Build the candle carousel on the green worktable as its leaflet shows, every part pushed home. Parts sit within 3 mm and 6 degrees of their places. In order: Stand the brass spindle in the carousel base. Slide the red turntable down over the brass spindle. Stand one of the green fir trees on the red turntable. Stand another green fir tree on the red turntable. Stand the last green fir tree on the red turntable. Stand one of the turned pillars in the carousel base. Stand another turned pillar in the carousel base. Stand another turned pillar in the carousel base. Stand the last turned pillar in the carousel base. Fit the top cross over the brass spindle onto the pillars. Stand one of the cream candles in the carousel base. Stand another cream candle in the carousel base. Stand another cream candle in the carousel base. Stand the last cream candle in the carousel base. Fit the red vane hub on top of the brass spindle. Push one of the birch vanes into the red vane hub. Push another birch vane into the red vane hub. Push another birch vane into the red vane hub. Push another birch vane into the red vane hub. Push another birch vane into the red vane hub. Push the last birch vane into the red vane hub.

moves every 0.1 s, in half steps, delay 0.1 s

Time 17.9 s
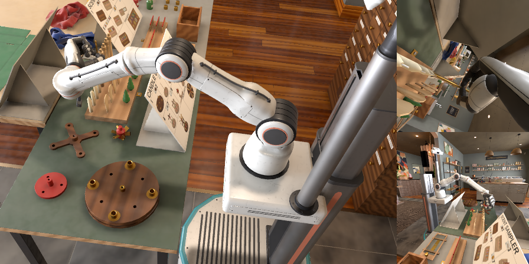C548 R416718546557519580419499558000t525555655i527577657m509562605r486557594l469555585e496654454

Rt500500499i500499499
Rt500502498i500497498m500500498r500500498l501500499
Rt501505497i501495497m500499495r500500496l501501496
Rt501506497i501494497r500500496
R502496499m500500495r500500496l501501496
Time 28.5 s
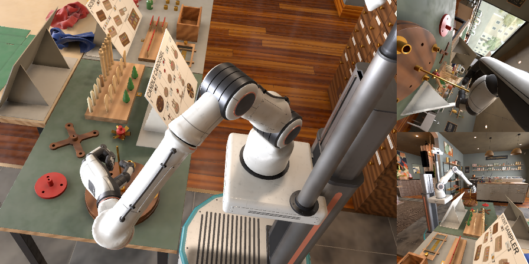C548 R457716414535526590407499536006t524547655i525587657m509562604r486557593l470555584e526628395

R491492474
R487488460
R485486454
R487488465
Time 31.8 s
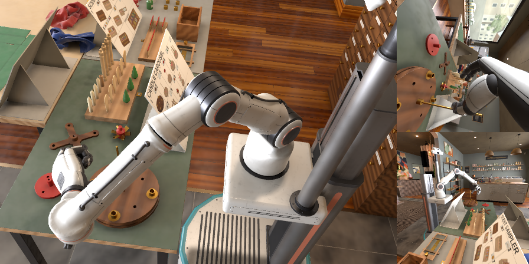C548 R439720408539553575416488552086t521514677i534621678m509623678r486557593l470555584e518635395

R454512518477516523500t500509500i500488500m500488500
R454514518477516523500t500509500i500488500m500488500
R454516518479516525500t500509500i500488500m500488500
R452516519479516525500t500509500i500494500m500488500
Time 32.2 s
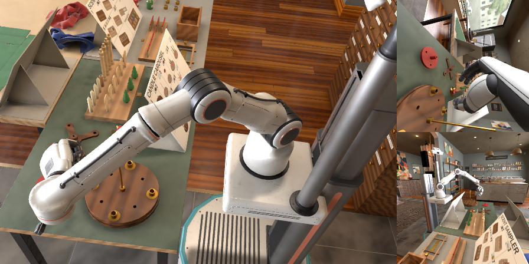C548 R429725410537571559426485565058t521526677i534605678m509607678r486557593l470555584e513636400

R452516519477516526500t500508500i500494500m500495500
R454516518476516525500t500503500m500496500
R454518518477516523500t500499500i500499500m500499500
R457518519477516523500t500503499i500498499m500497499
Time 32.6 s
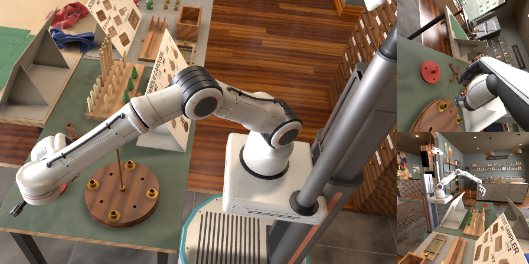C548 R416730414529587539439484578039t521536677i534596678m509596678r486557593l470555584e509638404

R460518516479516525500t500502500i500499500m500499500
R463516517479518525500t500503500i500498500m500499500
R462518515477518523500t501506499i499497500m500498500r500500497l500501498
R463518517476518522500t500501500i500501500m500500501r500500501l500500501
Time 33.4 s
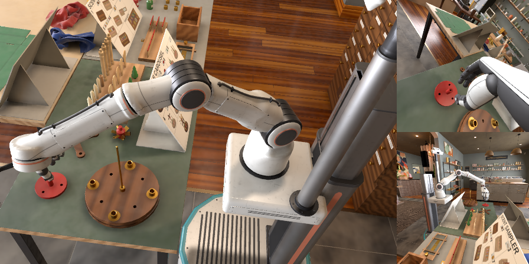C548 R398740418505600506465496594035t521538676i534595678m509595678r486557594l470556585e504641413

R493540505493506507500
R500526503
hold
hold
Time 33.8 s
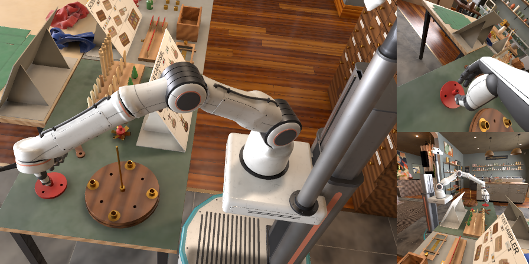C548 R395748418499600500471500596036t521538676i534595678m509595678r486557594l470556585e502644414

hold
hold
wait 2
R501516502
R501532502
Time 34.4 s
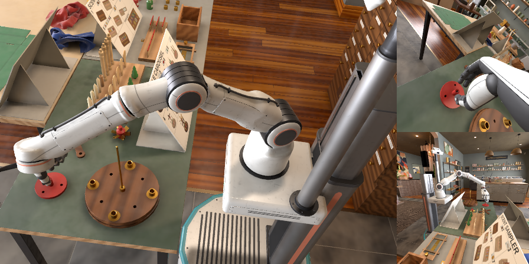C548 R395748418499600500470500596036t521538676i534595678m509595678r486557594l470556585e502644414

R501542502499502498500
R501534502500502500500
R501520502
R501504502500500500500
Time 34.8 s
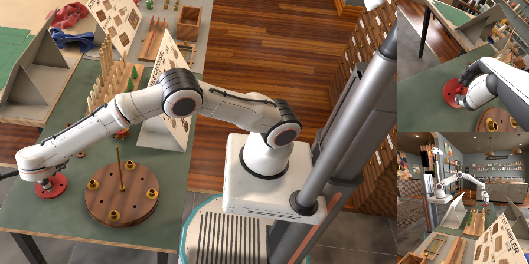C548 R395756418500600500471500596036t521538676i534595678m509595678r486557594l470556585e499648413

hold
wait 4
Rt500505500i500494500m500495500
Rt500510500i500489500m500490500
Rt500511500i500488500m500489500
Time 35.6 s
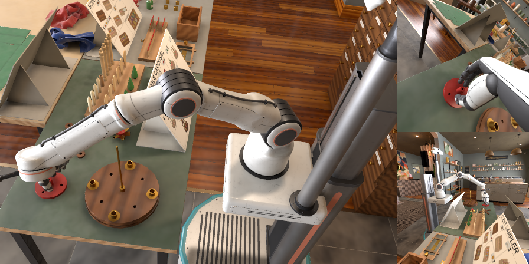C548 R395757418500600500471500596034t521539676i534594678m509594678r486557594l470556585e499649413

Rt500509500i500494500m500495500
Rt500503500i500496500m500495500
Rt499500500i500499500m500501500
Rt500504499i499496499m500497499r500500499l501500499
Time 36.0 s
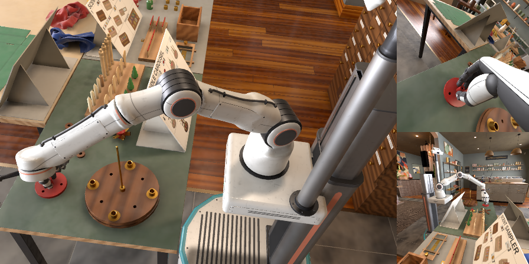C548 R395757418500600500471500596012t522550677i534583678m509583678r486557594l470556585e499649413

Rt501511497i499493498m500495498r500500496l501500496
Rt502513496i499492498m500493498
Rt501511496i499494498r500500496l501501496
Rt501508498m500496499r500500496l501501496
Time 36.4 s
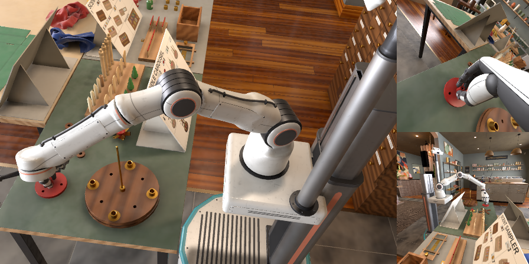C548 R395757418500600500471500596008t521552676i534580678m509582677r486557591l470556582e499649413

Rt500506499i499496499r500500496
Rm500497499r500501496l500501497
Ri499497499l502497499
hold
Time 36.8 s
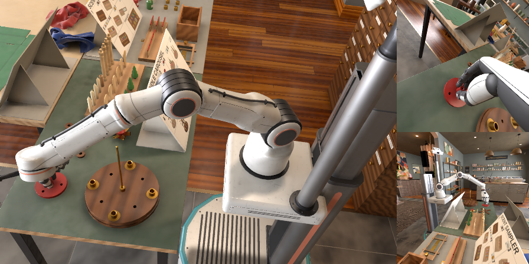C548 R395757418500600500471500596008t521551677i534580678m509582678r486557586l470557577e499649413

hold
hold
Ri499496499
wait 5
R503476500
R503454500
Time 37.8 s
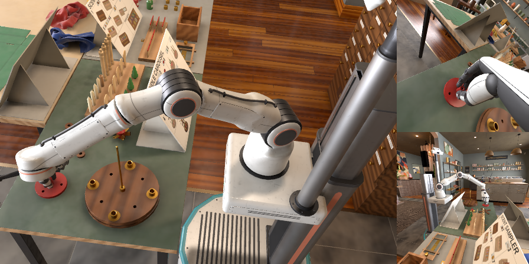C548 R395757418500600500471500596008t521551677i534580678m509582678r487558585l472554577e499649413

R507432503500504500500
R517424507500510500500
R537414513500518500500
R556414519500526500500
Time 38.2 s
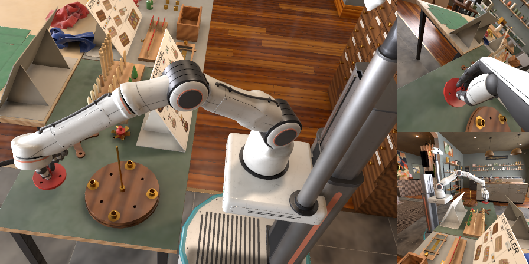C548 R397742419499600500476500597008t521551677i534580678m509582678r487558585l472554577e503642414

R566414524502530499500
R572416525500532497500
R572420525499530496500
R575422525501528494500
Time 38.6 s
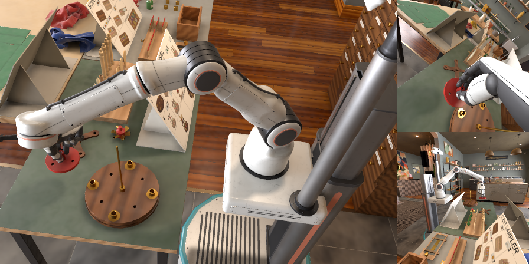C548 R412724423498600500498500600008t521551677i534580678m509582678r487558585l472554577e512630417

R577422526502526496500
R579422525500526497500
R580424522499528496500
R581424521499530496500
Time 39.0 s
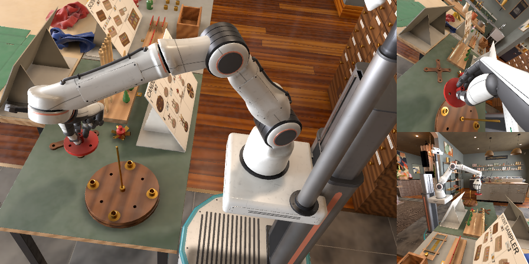C548 R428707428498600499518501598008t521551677i534580678m509582678r487558585l472554577e523619421

R581426521500530497500
R584430518500532497500
R585440506502530496500
R579454490502524496500
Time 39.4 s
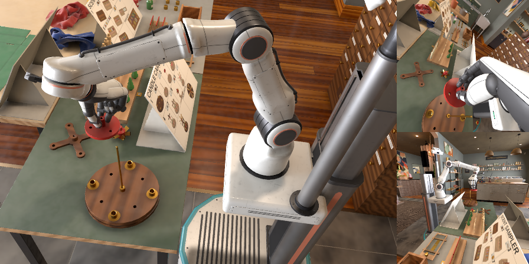C548 R445692432497600499540502592008t521551677i534580678m509582678r487558585l472554577e535611425

R564474476500514497500
R547490473
R526498481501502494500
hold
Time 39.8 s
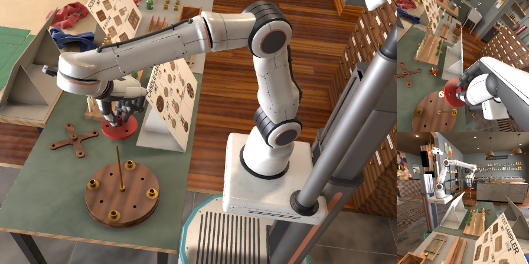C548 R458687427498600500547501588008t521551677i534580678m509582678r487558585l472554577e545607426

hold
hold
hold
hold
hold
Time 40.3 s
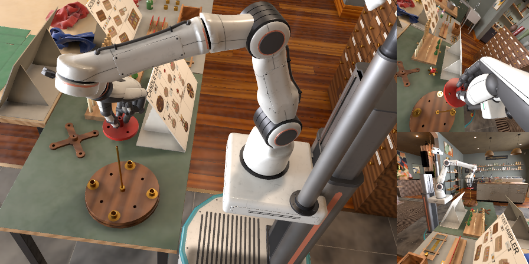C548 R458687427500600500548500588008t521551677i534580678m509582678r487558585l472554577e544608425

R502500486498500501500
R501500467
R501500453498498501500
R500502448497498500500
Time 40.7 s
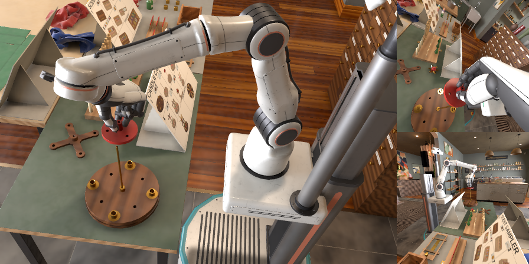C548 R458688422499600499548501588008t521551677i534580678m509582678r487558585l472554577e543608424

R500502456497498500500
R501502470
R502510486
R502518499
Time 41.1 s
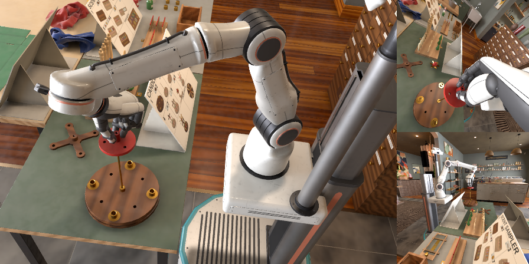C548 R457689413499600499547501588008t521551677i534580678m509582678r487558585l472554577e541609421

R502518503
R502512503
R504512502
R503512500
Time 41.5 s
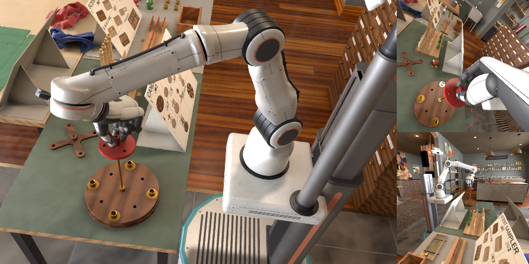C548 R457692413499600498547502588008t521551677i534580678m509582678r487558585l472554577e540610421

R501510502
Rl499500500
hold
hold
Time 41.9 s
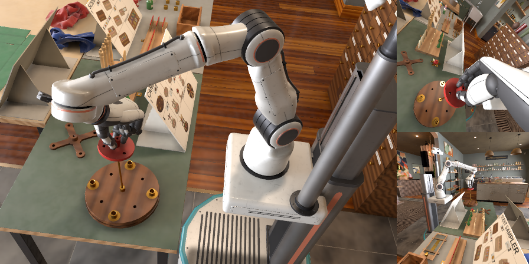C548 R457694413499600498547502588008t521551677i534580678m509582678r487558585l471554577e540610420

hold
R504508502502500506500
R506522501507500513500
R509532499507500517500
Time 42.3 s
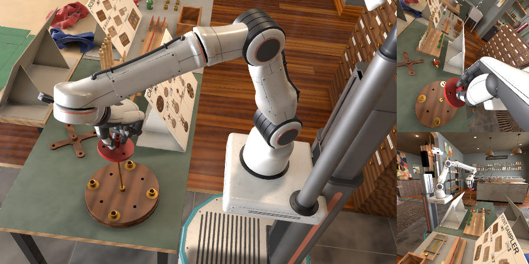C548 R457696413497600499547502588008t521551677i534580678m509582678r486558585l470554577e540610420

R509536499510500520500
R509542499511500522500
R508548497512500523500
R509554499514500527500
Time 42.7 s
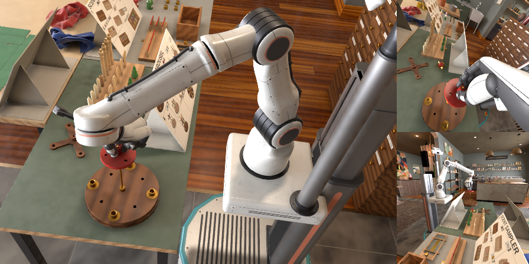C548 R458705413481598507546502589008t521551677i534580678m509581677r486558585l470554577e545608420

R509562499514502530500
R507568500508500519500
R504574502
R502576503
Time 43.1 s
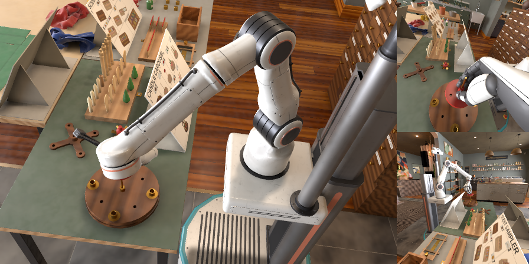C548 R458717412466593516546502589009t521551677i534580678m509582677r486558585l470554577e545609417

R502576503
R504570502
R502564503
R502552503
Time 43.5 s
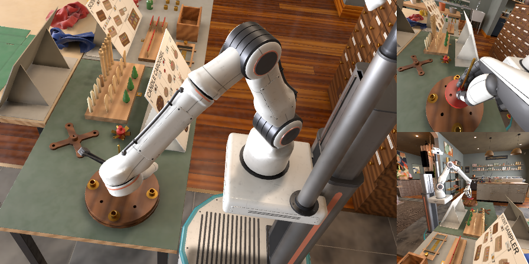C548 R458736413466593516546502589009t521551677i534580678m509582677r486558585l470554577e538613412

R502542503
R504532502
R504526502
R502514503
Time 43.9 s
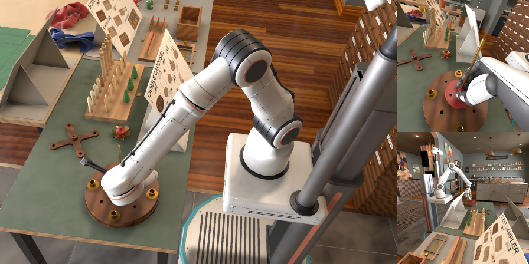C548 R458745412466593515546502589009t521551677i534580678m509581677r486558585l470554577e533616409

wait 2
R502502503t500504499i500498499m500499500
Rt500501500i500501500m500500501
R502500503t500499500m500501500
Rt500499500i500502500m500502500
Rt500498500i500502500m500503500
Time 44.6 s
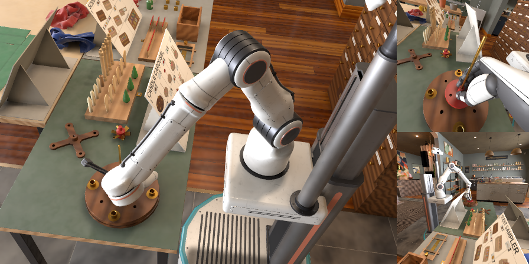C548 R458746413466593515546502589010t521549677i534581678m509581677r486558585l470554577e532617409

R502498503t500497500i500503500m500504501
R502496503t500492499i500509500m500512501r500499503l500500502
R501492502t501491500i500511500m500517502r500498504
R501484502t501494500m500516501r500498504l500501505
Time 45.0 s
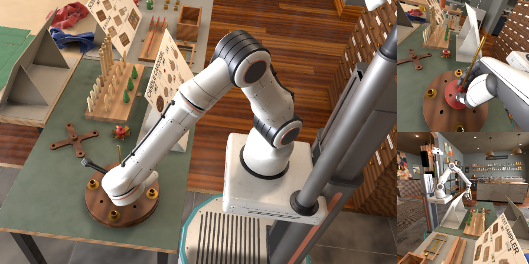C548 R458746413466593515546502589024t521543677i534588678m509589677r487557586l470554578e532617409

R503476500m500504501r499500503
R509464499m500496500r499500503l500501504
R515454494r500500503
R523436491r500500503l501501502
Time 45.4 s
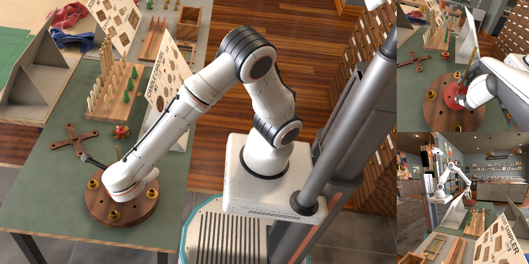C548 R459740412466593515546502589035t521539677i534594678m509596678r486556591l469555583e535615411

R525420490r500501502
R509408496497498500500
R487406507497494500500
R462410522496490498500
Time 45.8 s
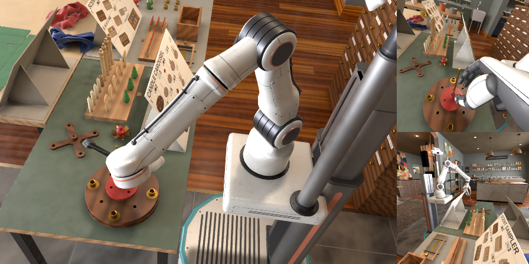C548 R462725410466593514545503589034t521539677i534594678m509594678r486557593l470556585e545609416

R446418538496488498500
R440428553496488498500
R440436565499488498500
R445446578500490497500
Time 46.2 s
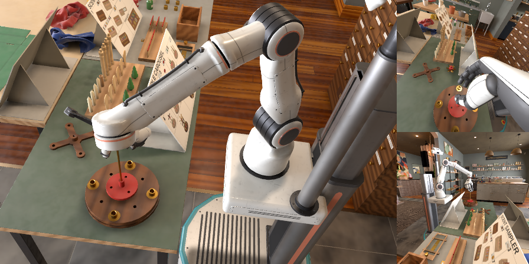C548 R451705419467594507536506593034t521539677i534594678m509594678r486557593l470556585e550606422

R455458589502492496500
R462474598502492496500
R468488604504494495500
R478502604503494493500
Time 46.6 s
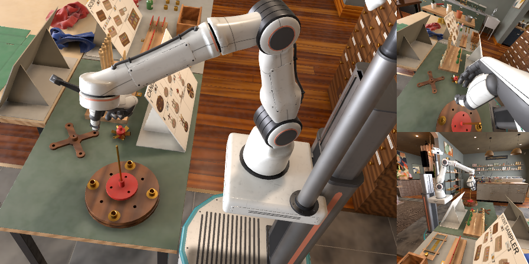C548 R442698435471596505530504595034t521539677i534594678m509594678r486557593l470556585e549606427

R484512605504496492500
R491516607504496492500
R493518608504496492500
R496520608503494493500
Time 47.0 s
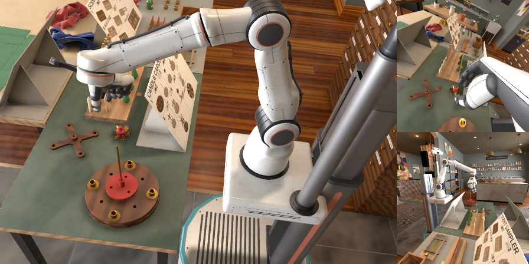C548 R438700460478597505526501596034t521539677i534594678m509594678r486557593l470556585e546606432

R498522604503494493500
R502526602505494494500
R503532601505494494500
R505540600504494495500
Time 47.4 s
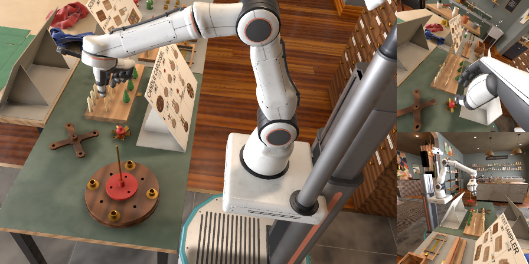C548 R438706483484599505521498598034t521539677i534594678m509594678r486557593l470556585e542608437

R508544597504494495500
R513550594504492495500
R517556589505492497500
R519562582505494497500
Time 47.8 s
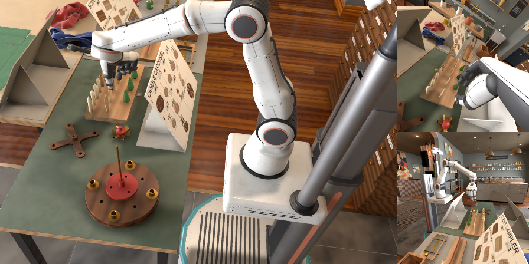C548 R440716504489599505515497599034t521539677i534594678m509594678r486557593l470556585e537610443

R521568578504494495500
R523572567502494496500
R521572554502496499500
R515562531
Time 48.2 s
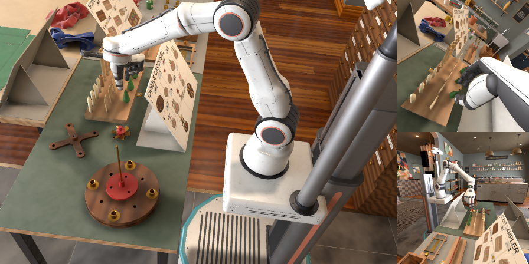C548 R444731520493600505510496599034t521539677i534594678m509594678r486557593l470556585e532614451

R509550513502500499500
R506528501
R502508499501500502500
hold
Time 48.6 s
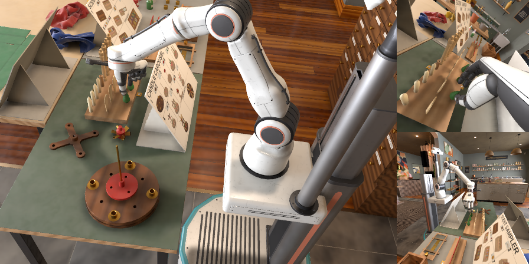C548 R445740523493600505509495599034t521539677i534594678m509594678r486557593l470556585e528617454

hold
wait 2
R503498498
R502498496
hold
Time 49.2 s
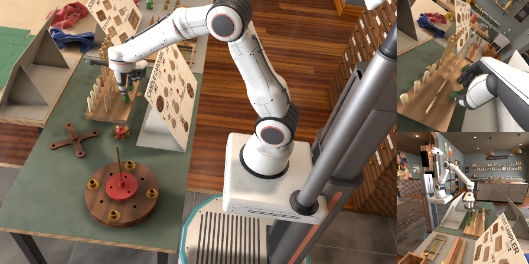C548 R445740522493600506510495599034t521539677i534594678m509594678r486557593l470556585e528617454

hold
hold
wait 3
R502514499
R502530499
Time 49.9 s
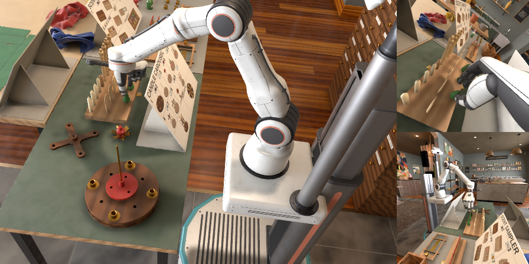C548 R445740522493600506510495599034t521539677i534594678m509594678r486557593l470556585e528617454

R502538499502500499500
R502536499
R502534499
R502532499
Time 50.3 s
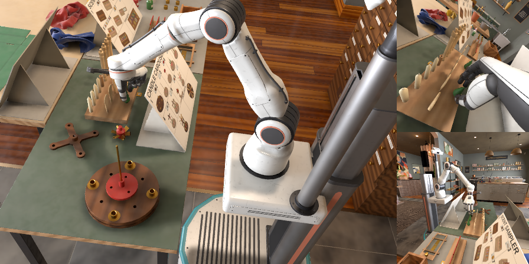C548 R445748522493600506509494599034t521539677i534594678m509594678r486557593l470556585e524620455

R502518499
R502504499
hold
hold
Rt500504500i500497500m500497500
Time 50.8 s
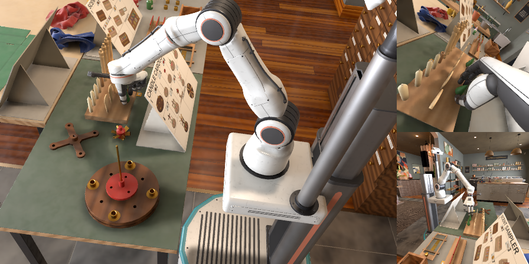C548 R445752522493600506509494599034t521539677i534594678m509594678r486557593l470556585e522622456

Rt500506500i500495500m500495500
Rt500506500i500495500m500495500
Rt500505500i500494500m500495500
Rt500500499i500495500m500495500
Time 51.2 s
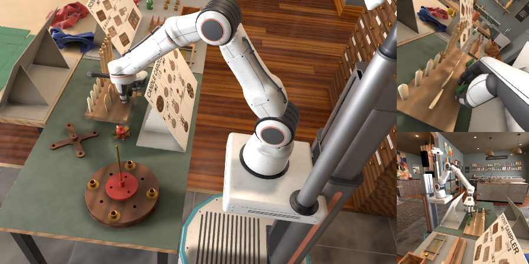C548 R445752522493600506509494599024t522544677i534589678m509589678r486557593l470556585e522622456

Rt500504498i500499499m500499499
Rt500507498i499500499m500499499r500500497l500500497
Rr500500496l500500496
Ri500499500
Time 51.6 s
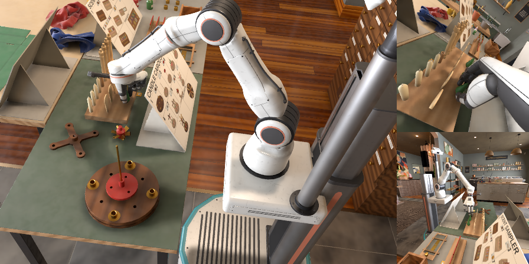C548 R445752522493600506509494599019t522546676i533586677m509587677r486557592l470556583e522622456

Ri500498500m499498499r500501498l500501498
hold
R503500500m500498499
hold
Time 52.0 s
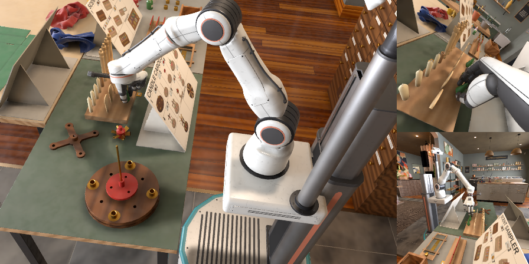C548 R445752522493600506509494599018t522547676i533586678m508587677r486558589l469557580e522622456

Rl502497498
hold
Rl501498497
hold
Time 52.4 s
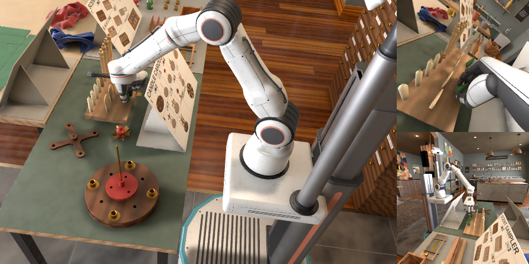C548 R445752522493600506509494599018t522547676i533586678m509587677r486558589l471554579e522622456

hold
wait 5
R501494502
R501488502
R501482502
